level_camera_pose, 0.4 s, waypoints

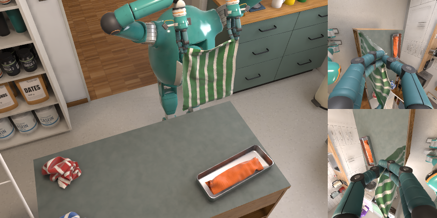R 87 805 1046, 16 87 -47, -28 50 82, 0, tips 0 -3 145, 12 0 145, -12 6 148. L 327 803 1137, 16 87 -47, 28 -50 -82, 0, tips 0 6 145, 12 -3 146, -12 -5 146. Base. Camera 2101, -1 76 66, 100 1 0
R522701512516587453472550582000t500500500i500500500m500500500 L582701534516587453528450418000t500500500i500500500m500500500 B500500500

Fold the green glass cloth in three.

R522701512516587453472550582001t500525484i500484491m500476486 Lt500474484i500519490m500520489
